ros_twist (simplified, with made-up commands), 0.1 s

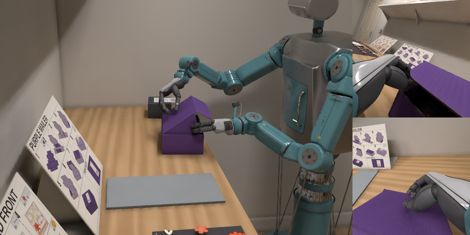R 617 -78 137, -7 69 -72, 96 -16 -25, 18, tips 15 30 124, 21 63 126, 4 63 125. L 544 58 105, 88 -38 -27, -45 -84 -29, 0, tips 16 -39 124, 23 -56 126, 5 -51 124. Base. Camera 826 1451 627, -14 -94 -32, -99 14 2

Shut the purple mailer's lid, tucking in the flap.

right_twist: {linear: {x: -0.022, y: -0.012, z: -0.003}, angular: {x: 0.00, y: 0.00, z: -0.08}}
right_gripper: {position: 0.017}
right_thumb: {thumb_x: 0.000, thumb_y: 0.000, thumb_z: 0.000}
right_index: {index_x: 0.000, index_y: 0.000, index_z: 0.000}
right_middle: {middle_x: 0.000, middle_y: 0.000, middle_z: 0.000}
left_twist: {linear: {x: 0.000, y: 0.000, z: 0.000}, angular: {x: 0.00, y: 0.00, z: 0.00}}
left_gripper: {position: 0.000}
left_thumb: {thumb_x: 0.011, thumb_y: 0.037, thumb_z: 0.019}
left_index: {index_x: 0.006, index_y: -0.027, index_z: 0.020}
left_middle: {middle_x: 0.000, middle_y: 0.000, middle_z: 0.000}
cmd_vel: {linear: {x: 0.000, y: 0.000}, angular: {z: 0.00}}
